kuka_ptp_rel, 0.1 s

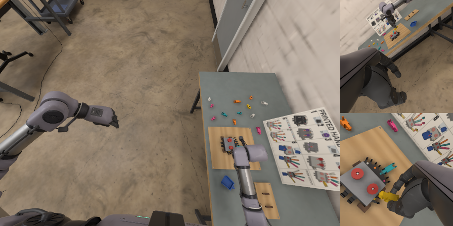R joints -16 24 116 3 -99 80, 306 -413 83, -15 27 -95, 25 -92 -30, 5, tips 16 31 124, 21 58 125, 5 45 63, -12 43 56, -28 41 50. L joints -2 74 132 103 -73 -46, 350 312 299, -1 0 -100, -8 100 0, 19, tips 15 -23 124, 23 -70 125, 5 -43 74, -11 -40 66, -27 -38 59. Torso joints 604. Base. Camera 218 7 843, 39 4 -92, 11 -99 0

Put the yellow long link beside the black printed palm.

R: PTP_REL {A1 -0.10, A2 -0.35, A3 0.07, A4 -0.27, A5 -0.02, A6 -0.12}
R: GRIP(0.0)
L: PTP_REL {A1 -0.47, A2 1.02, A3 -0.02, A4 0.53, A5 0.88, A6 -0.36}
L: GRIP(18.8)
SET_base({forward 1.3, left 7.5, turn_left -0.71})
